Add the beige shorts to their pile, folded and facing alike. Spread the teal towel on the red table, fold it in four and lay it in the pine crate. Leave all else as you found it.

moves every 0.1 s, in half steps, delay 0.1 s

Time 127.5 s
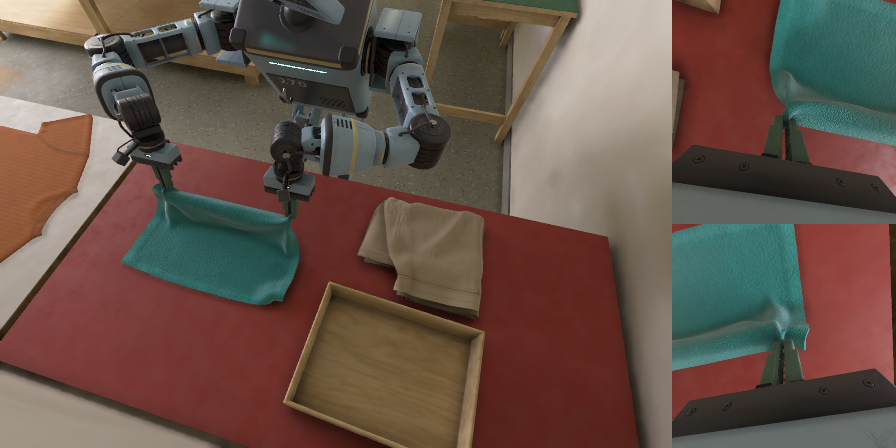C558 R383689398494598481404500527004e343643472 L469689374494598481404500527006e547644393

R511528540510500498500 L512528541508500497500
R511526540510500498500 L512528541508500497500e508508501
R511526540508500497500 L512526541510500498500
R511526538508500497500 L511522538510500498500
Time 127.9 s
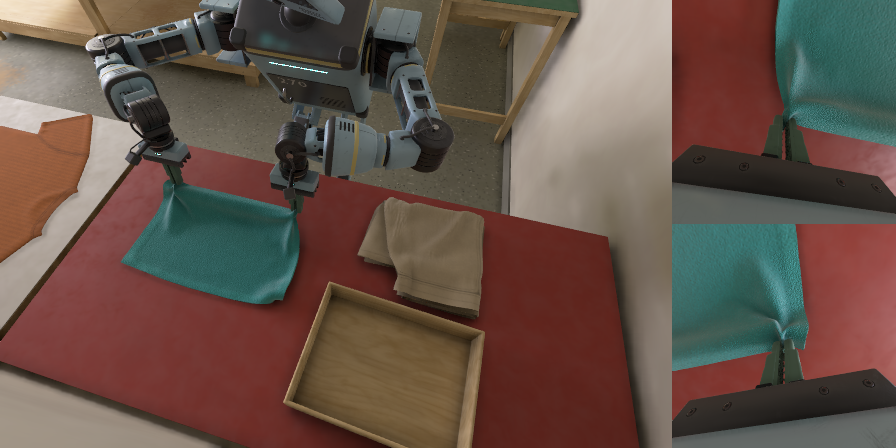C558 R385695407496599487404500527004e341645475 L471695382496599487404500527006e549647393

R510524537508500497500e493502515 L512522536508500497500
R510522535507500499500 L510520535506502496500
R510520535507500499500 L510520535508502497500
R509518533505502498500 L511518534507500499500
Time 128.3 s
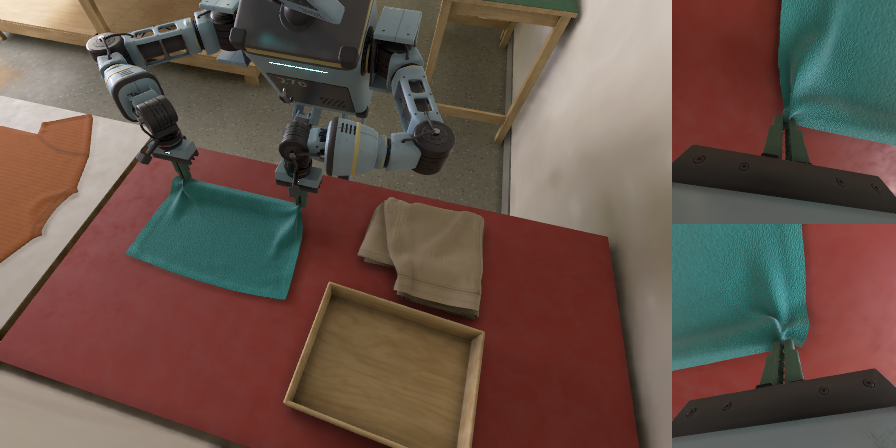C558 R387700415498600493404500527004e340646478 L473700390498600493404500527006e551650393

R508516532505502498500 L509514533505500498500
R508516530505500498500 L508514532505500498500
R508516530505500498500 L508514530505500498500
R507514527505500498500 L510512526505500498500
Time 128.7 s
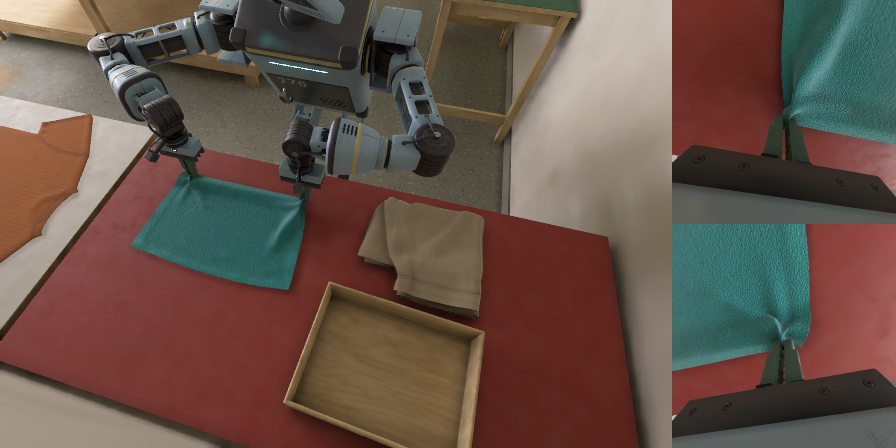C558 R389704421499600496404500527004e339648481 L475703397499600496404500527006e552652394

R508512526504500500500 L509510524
R506510525504500500500 L507510523503500499500
R505510522504500500500 L505510522504500500500
R504508520 L506508520
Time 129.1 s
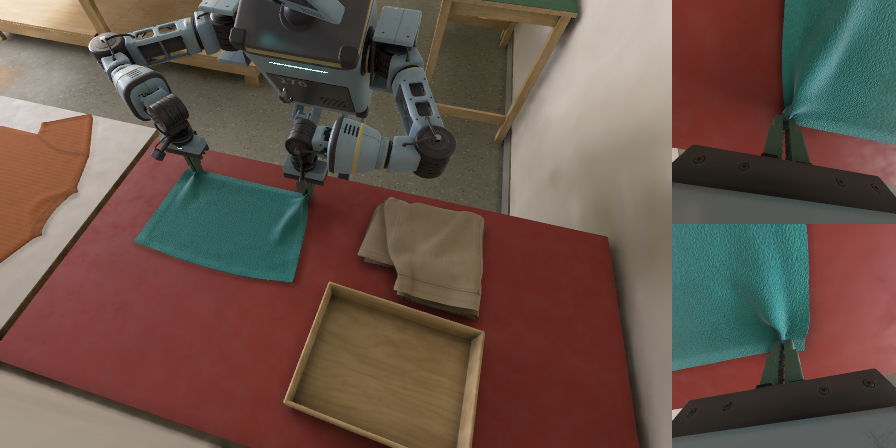C558 R390706427500600499404500527004e338649483 L477705402500600499404500527006e553654394

R503506512503500499500 L503504512503500499500
Le496490498
L500500500
hold
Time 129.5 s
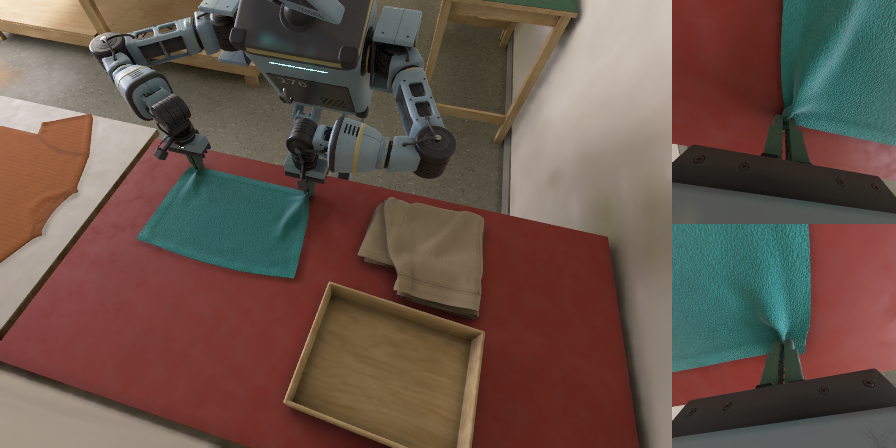C558 R391707428500600501404500527004e338649484 L477706404500600500404500527006e553653394

hold
R497500501500500500509 L503500499500500500508
R495500502500500500517 L505500498500500500516
R493500501 L507500499
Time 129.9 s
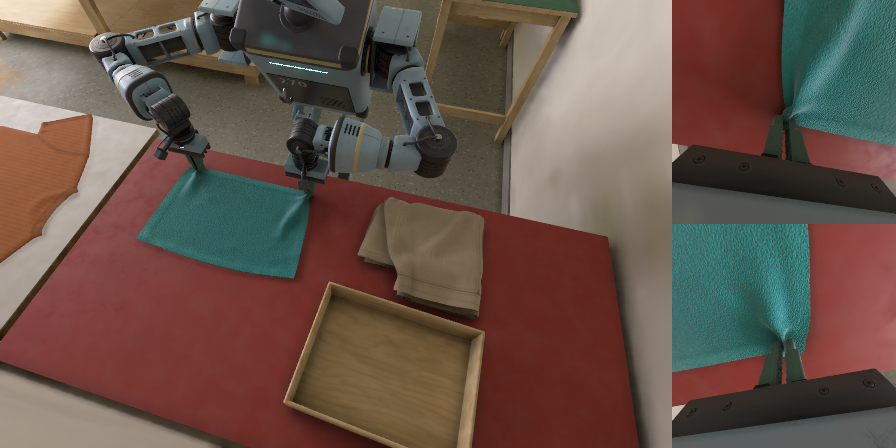C558 R390707428500600501404500527020e338649484 L478706403500600500404500527021e553653394

R493498501498500499509 L509500500500500500509
R492498503 L510500498
R492498503499500502509 L508498497500500500508
R490498502 L508498497
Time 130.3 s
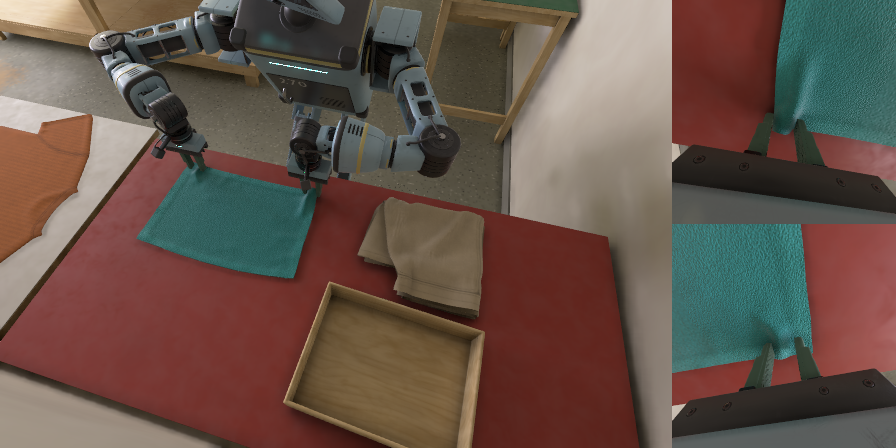C558 R389706429500600500404500527038e337649486 L480706403500600500404500527038e555653395

R490498502500500500504 L508498497500500500504
R490494502 L511496496
R490490502500500500503 L511490496500500500504
R488484501 L511484494
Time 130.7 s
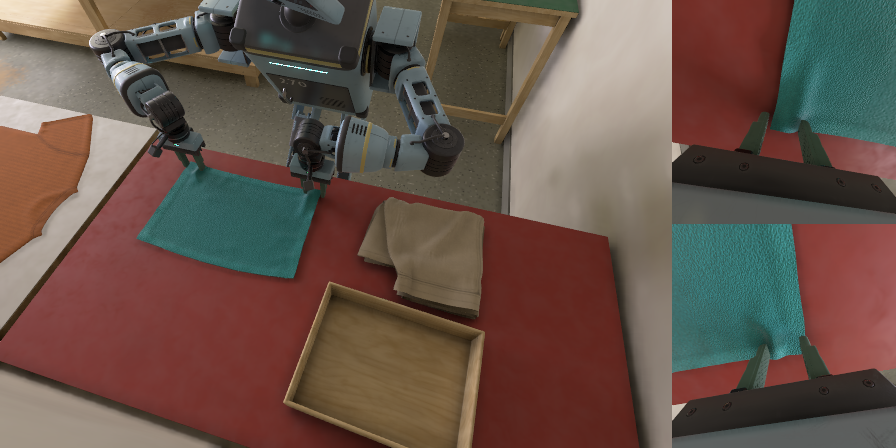C558 R387705429500600500404500527045e336649488 L482704402500600500404500527046e558653395

R487478501 L512480492
R490474498e498482505 L510476493
R494472493498500499500 L503474493498502499500
R493470481496500500500 L497474483496500500500
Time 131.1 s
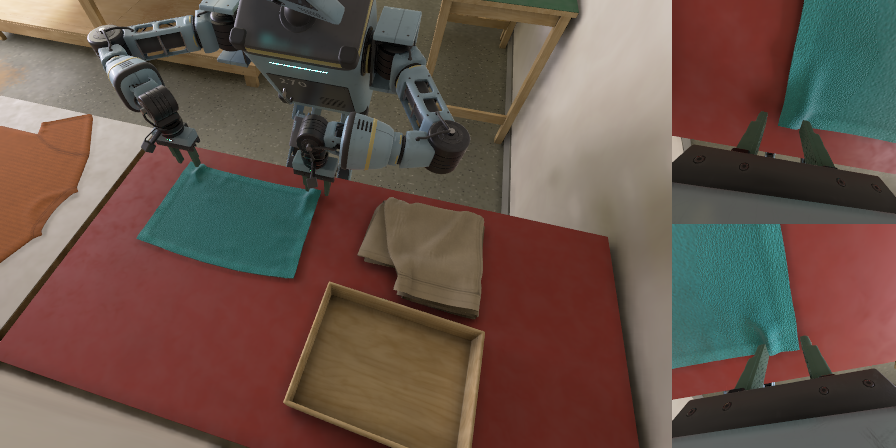C558 R385700429500600499404500527045e336646489 L484699401500600500404500527046e559650395

R492470470495500502500 L492472470495500502500
R489468456495500502500 L485470456495500502500
R487466446495500502500 L481468445495500502500
R482468437495500502500 L478470437493500501500
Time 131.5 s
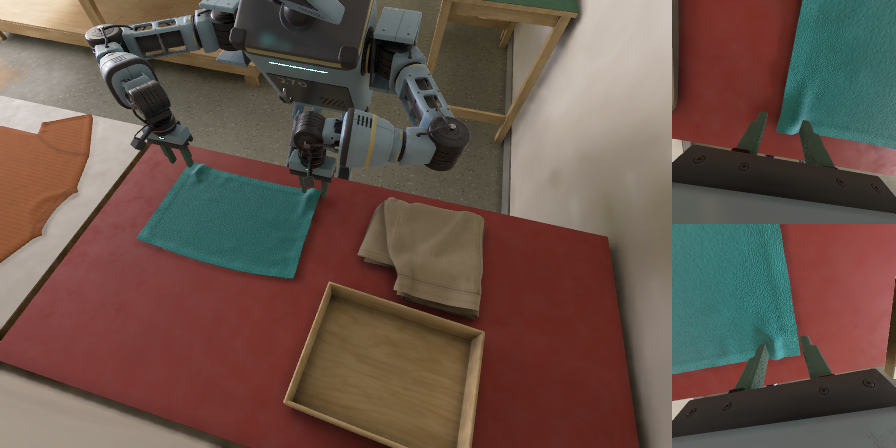C558 R382693420499600495404500527045e337644484 L481693392499600496404500527046e557647395

R482470433495500502500 L478472433493500501500
R482476433493500501500 L478478433493500501500
R481482435492500503497e516488465 L479484436493500501497e476484496
R482490437492500503500e515490467 L479492440493500501500e477488496
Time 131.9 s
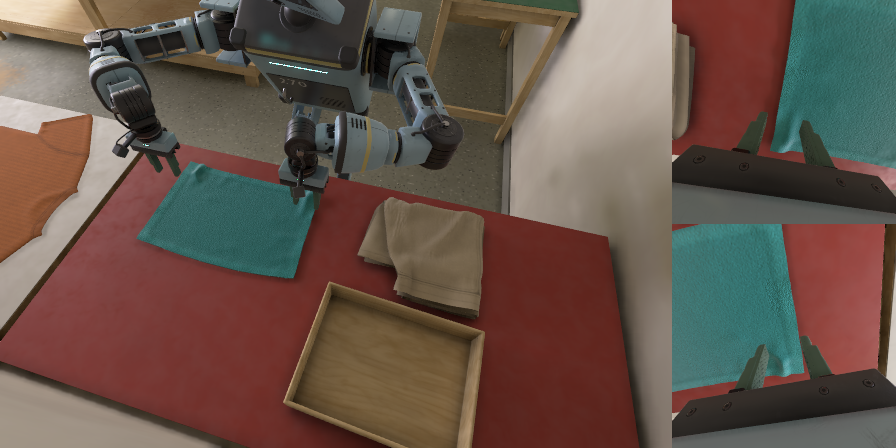C558 R378688405498600491404500527045e341642476 L476688378498600491404500527043e552644394

R485496441492500503500e517496468 L480498443492500503500e477494496
R487502441493500501500e516500470 L479502444492500503500
R487504441493500501500 L479504444492500503500
R484508442492500503500 L478508446492500503500
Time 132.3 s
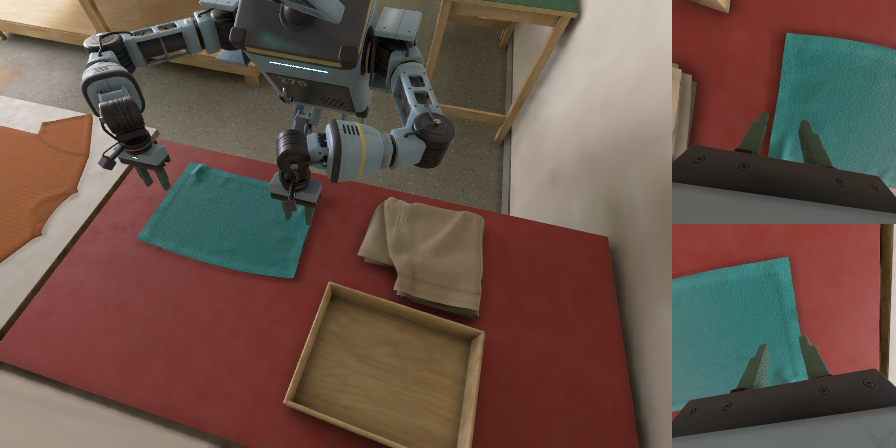C558 R375688393496599486404500527042e344641469 L472688366496599486404500527043e547643393

R487510441492500503500 L478510446492500503500
R488514440492500503500 L478514446493500501500
R488516444492500503500 L479518449493500501500
R491512465 L486512467495500502500
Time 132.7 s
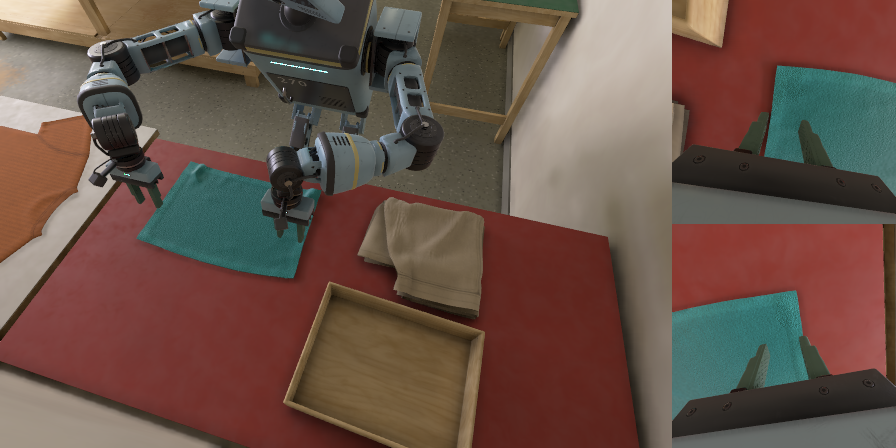C558 R372691380494598481404500527042e349643463 L467691354495598481404501527043e541645392

hold
R500498500 L500498500
hold
R498500499
